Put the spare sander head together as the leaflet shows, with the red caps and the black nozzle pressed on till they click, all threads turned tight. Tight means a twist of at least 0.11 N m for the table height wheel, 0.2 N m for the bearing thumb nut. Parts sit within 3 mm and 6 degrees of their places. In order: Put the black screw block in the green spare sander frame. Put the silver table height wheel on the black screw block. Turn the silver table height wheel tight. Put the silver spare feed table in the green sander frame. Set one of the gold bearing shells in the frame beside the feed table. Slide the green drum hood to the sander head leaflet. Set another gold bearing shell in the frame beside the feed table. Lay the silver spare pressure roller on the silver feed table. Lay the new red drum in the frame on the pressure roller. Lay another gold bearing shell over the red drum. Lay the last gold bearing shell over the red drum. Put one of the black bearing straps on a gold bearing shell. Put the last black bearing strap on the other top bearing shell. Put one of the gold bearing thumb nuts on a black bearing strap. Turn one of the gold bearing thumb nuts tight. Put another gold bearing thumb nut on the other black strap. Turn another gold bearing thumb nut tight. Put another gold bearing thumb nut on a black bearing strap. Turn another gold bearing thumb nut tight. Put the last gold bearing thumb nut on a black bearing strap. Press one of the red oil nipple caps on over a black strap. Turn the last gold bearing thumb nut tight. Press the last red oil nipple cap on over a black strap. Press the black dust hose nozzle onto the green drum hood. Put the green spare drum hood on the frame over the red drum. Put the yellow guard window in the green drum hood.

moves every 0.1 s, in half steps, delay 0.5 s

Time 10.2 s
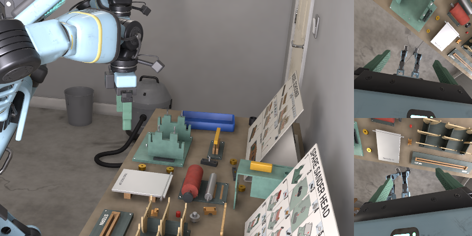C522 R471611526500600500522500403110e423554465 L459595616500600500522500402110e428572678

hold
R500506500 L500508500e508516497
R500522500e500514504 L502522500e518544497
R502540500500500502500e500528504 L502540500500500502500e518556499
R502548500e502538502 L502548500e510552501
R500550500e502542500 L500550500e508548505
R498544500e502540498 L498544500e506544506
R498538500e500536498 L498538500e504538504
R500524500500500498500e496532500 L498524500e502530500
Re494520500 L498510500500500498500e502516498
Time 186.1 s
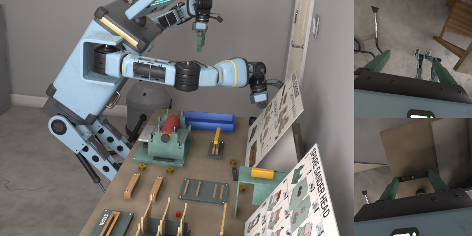C522 R601673699534594495485500401074e514622666 L535635815500600500482500402110e511606883

R385462513500442502500
R380468511500442502500
R378478509500442502500
R378476509500442502500e454498445
R376476507500442502500
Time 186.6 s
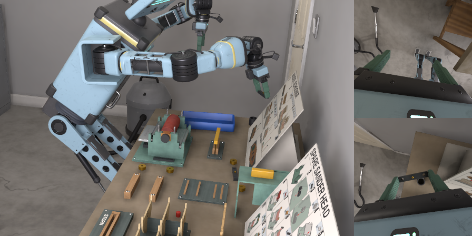C522 R586648707532594514542499409074e508612654 L535635815500600500482500402110e511605883

R378478507500444502500
R386482506500448502500
R400488507500454502500
R424496506500464502500e476500480
R448504504500474502500
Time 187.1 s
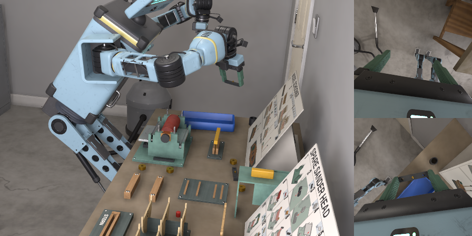C522 R557641709522594527580499440074e495612638 L535635815500600500482500402110e511606883

R472504502500486502500
hold
hold
hold
hold
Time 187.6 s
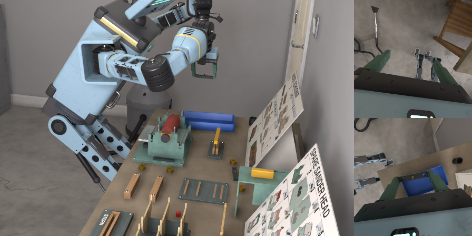C522 R531638711509594534598499479074e487613631 L534635815500600500482500402110e511606883

hold
B500498500
B499495500
B499492500
B499489500
B498485500
R500500498 B497482500
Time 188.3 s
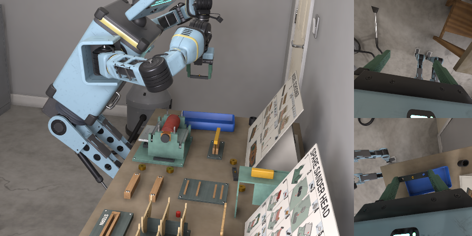C522 R529638711507594534598499482074e487613630 L535635815500600500482500402110e511606883

B497479499
B497477499
B497474500
R500500500 B497472500
B496469500
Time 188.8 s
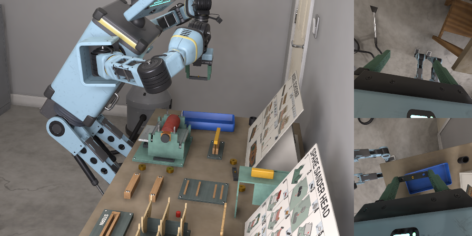C522 R527638705507594534598499482074e485613624 L533635810500600500482500402110e509606876

B495467499
B495466499
B495465500
B496463500
B495462500
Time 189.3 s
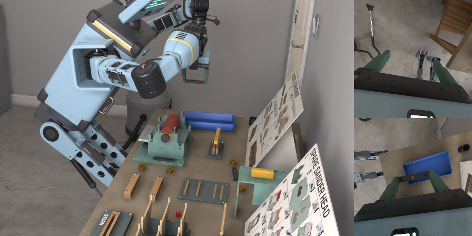C522 R523638692507594534598499482074e480613610 L529635796500600500482500402110e505606862

B495461499
B495461499
B495461499
B495461500
B495462500
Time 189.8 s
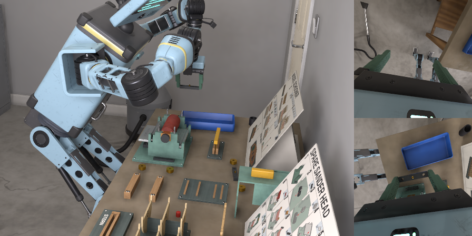C522 R517638673507594534598499482074e474613591 L523635777500600500482500402110e499606843

B495463500
B495464499
B495465499
B496466499
B496469500
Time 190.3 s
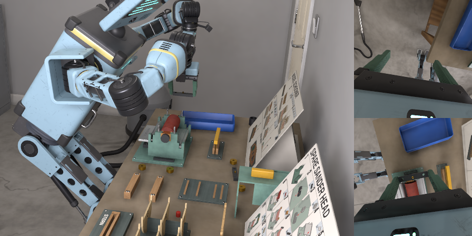C522 R510638652507594534598499482074e467613570 L516635756500600500481500402110e493606822

B496471500
B496473500
B497476500
B498478500
B498481499
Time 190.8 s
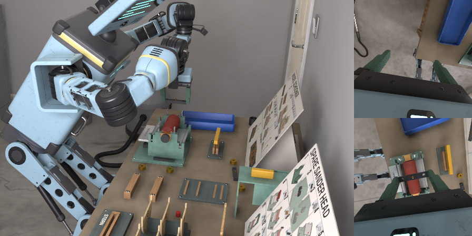C522 R504638631507594534598499482074e461613552 L510635736500600500481500402110e487606804

B498484499
B498488500
B498491500
B499494500
hold
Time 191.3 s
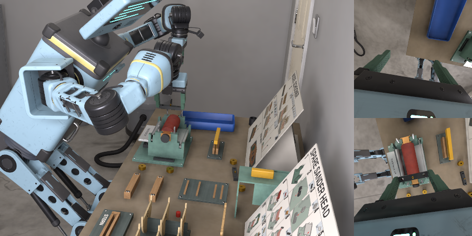C522 R500638620507594534598499482074e457613539 L507635724500600500481500402110e484606791

hold
hold
hold
hold
R498520498
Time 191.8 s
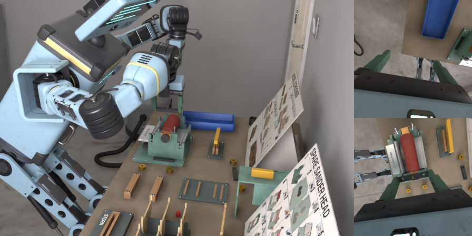C522 R498638615507594534598499482074e456613535 L505635719500600500481500402110e482606787

R498538496
R498540496
R498532496
R498526498
R498518500
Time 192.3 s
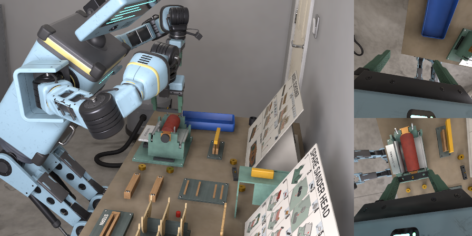C522 R498638615507594534598499482074e455614535 L505635719500600500481500402110e482606787

R498510500
hold
hold
hold
R502502500
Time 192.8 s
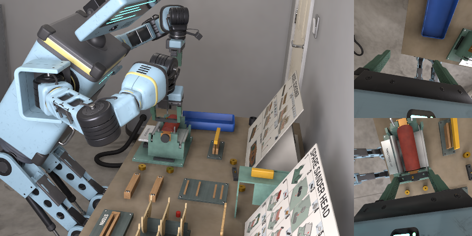C522 R498648614507594534598499481074e454619533 L505635719500600500481500402110e482606787

R502506500
R502510502
R502510502
R502510502
R500510500
R500510500
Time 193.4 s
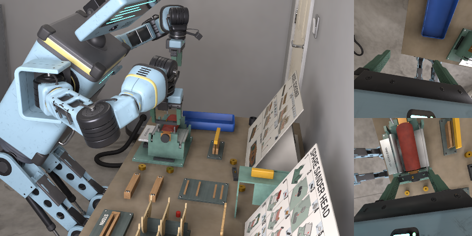C522 R498649614507594534598499481074e454619533 L505635719500600500481500402110e482606787

R500510500
R500510500
R500510500
R500510500
R500510500
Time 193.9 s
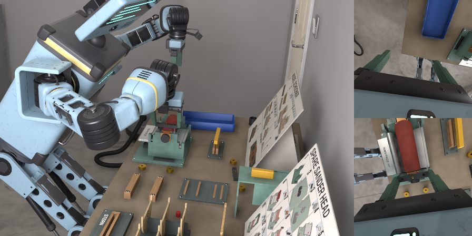C522 R498652615507594534598499481074e454621533 L505635719500600500481500402110e482606787

R500510500
R500510500
R500508500
R500508500
hold
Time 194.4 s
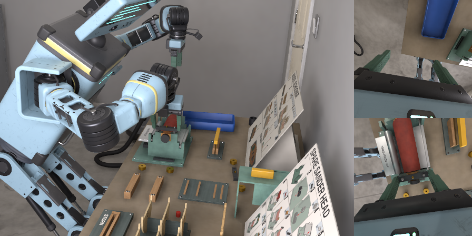C522 R498655615507594534598499481074e454622533 L505635719500600500481500402110e482606787

hold
R500500500
hold
hold
hold
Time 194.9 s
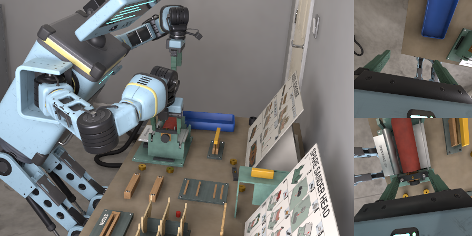C522 R498657615507594534598499481074e453623533 L505635719500600500481500402110e482606787

R500500500500500500514
R500500500500500500505
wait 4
R499472490500502500500
R508448479498510500511
R550448466492534503500
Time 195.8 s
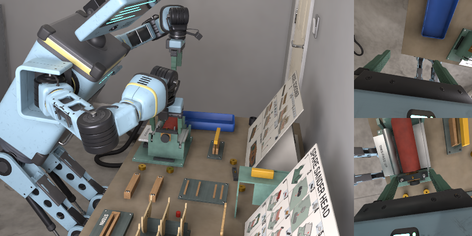C522 R498657615507594534598499481079e453623533 L505635719500600500481500402110e482606787

R593466459486556505500
R617492455485568509500e547472539
R623514453487572509500e549482542
R621532451487572511500e552490548
R617546451487570513500e556496558
R611554456489570513500
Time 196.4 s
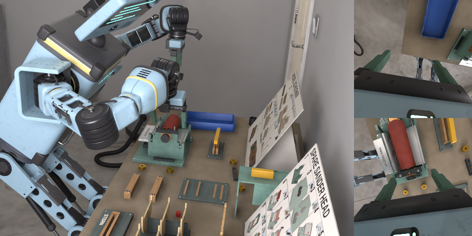C522 R505648609511595529593500464090e456617535 L505635719500600500481500402110e482606787

R599568461491568513500
R582578468493566513500
R566584473495562512500
R541576483497548510500
R520560493499534508500
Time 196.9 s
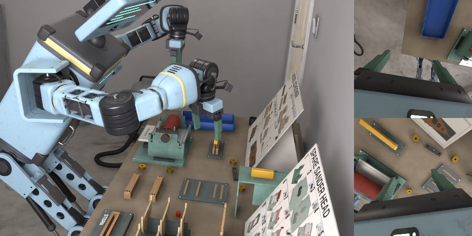C522 R537654597512599509552501415090e471615550 L505635719500600500481500402110e482606787

R508534497498518502500
R502514500
hold
R500502500500500500500
hold
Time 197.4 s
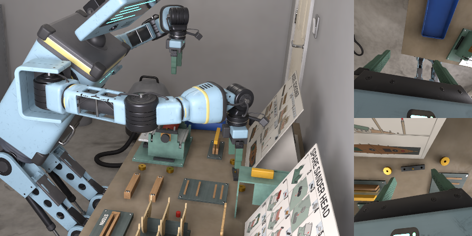C522 R555673590501600500501500400090e481623566 L505635719500600500481500402110e482606787

R500502500
R498512500502500500500
R498526502502502502500
R500532502
R502526502
R500516500
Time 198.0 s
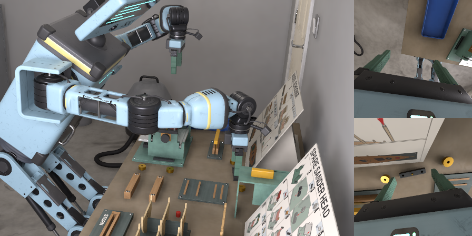C522 R555677590501600500495500400090e481624567 L505635719500600500481500402110e482606787

hold
hold
hold
R500498500500500500492
hold
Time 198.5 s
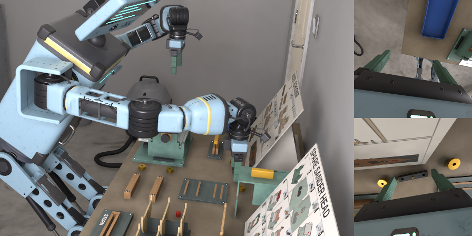C522 R555683590500600501495501400090e482627567 L505635719500600500481500402110e482606787

R500500500500500500492
hold
R500500500500500500492
hold
hold
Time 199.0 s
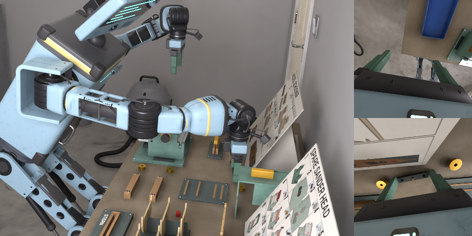C522 R555683590500600501495501400082e481627567 L505635719500600500481500402110e482606787

hold
R496470504500492500500e498478494
R489440515500484500500e497464490
R469424540500468500500e493462482
R447428566500450500500e488466477
R436434581500442500500
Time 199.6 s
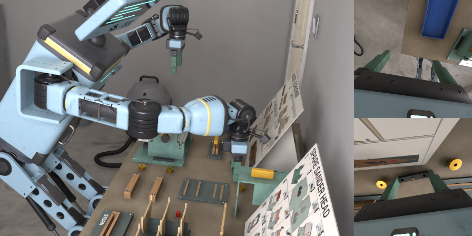C522 R555683590500600501495501400074e481627567 L505635719500600500481500402110e482606787

R430442587500442502500
R428448590500442502500
R428450590500442502500
R427454592500442502500e507474520
R425458594500442502500e512474529
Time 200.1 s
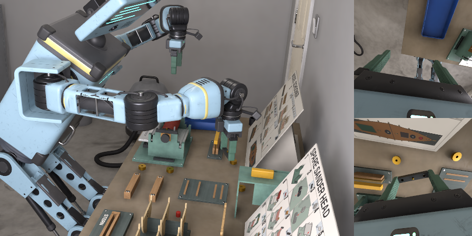C522 R543664605500600500535500406074e479618562 L505635719500600500481500402110e482606787

R425462596500442502500e515480537
R427464596500442502500e515480541
R430470589500446502500e516478549
R436480581500452502500e509464543
R449494564500462500500e507470538
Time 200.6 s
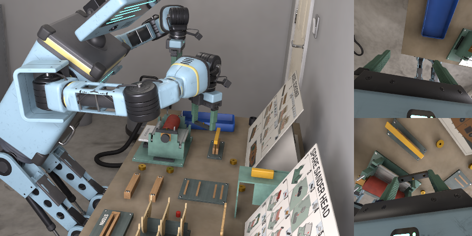C522 R523651630500600500578500438074e481612566 L505635719500600500481500402110e482607787

R465504543502472500500e506492524
R482516521502484502500e505506512
R494518506e502508502
R498514502e502510500
R500506500
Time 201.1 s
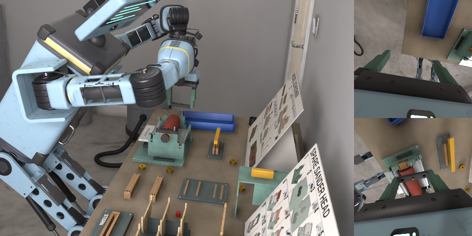C522 R507646649500600499597500475074e484604578 L505635719500600500481500402110e482606787

hold
hold
hold
R500504500500500498500
R500508500
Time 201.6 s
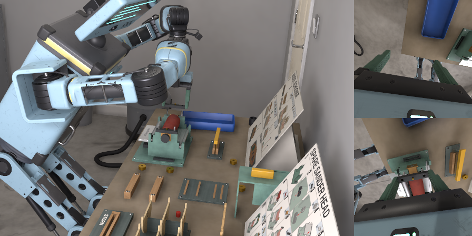C522 R505649652499600500598501482074e485606579 L505635719500600500481500402110e482606787

R498510500500502498500
R500510500
R500510500
R500510500
R500510500
R500510500
R500510500
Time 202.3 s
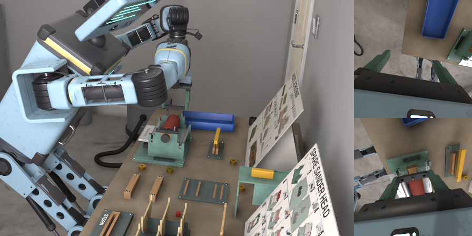C522 R505651652501600500598499481074e485607579 L505635719500600500481500402110e482606787

R500510500
R500510500
R500510500
R500510500
R500508500
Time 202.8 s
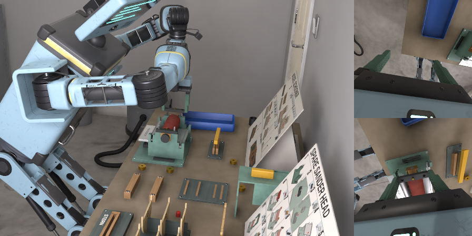C522 R505654652501600500598499481074e485609578 L505635719500600500481500402110e482606787

R500508500
R500508500
hold
hold
R500504500500500500514
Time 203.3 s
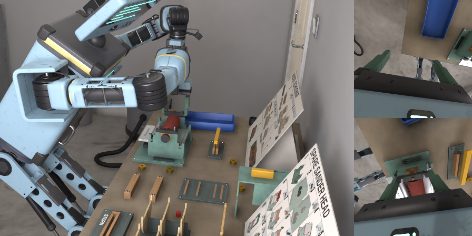C522 R505657652500600500598499481074e485611578 L505635719500600500481500402110e482606787

R500504500500500500505
hold
hold
hold
hold
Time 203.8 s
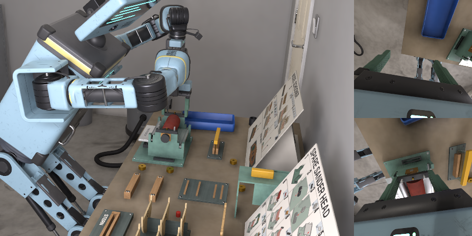C522 R505658652500600500598500481076e485611578 L505635719500600500481500402110e482606787

hold
hold
hold
hold
R500472500
R500444496
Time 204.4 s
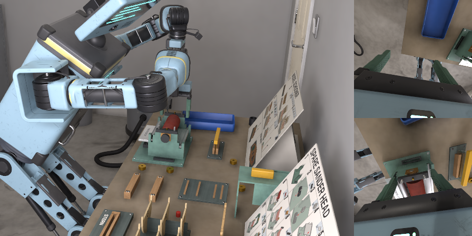C522 R505658652500600500598500481079e485611578 L505635719500600500481500402110e482606787

R498428470500496498500e486462479
R497432438500494500500e476466452
R497454404500492500500e464482420
R495482384500490500500e455500405
R495504378498490500500
R495520380498492502492
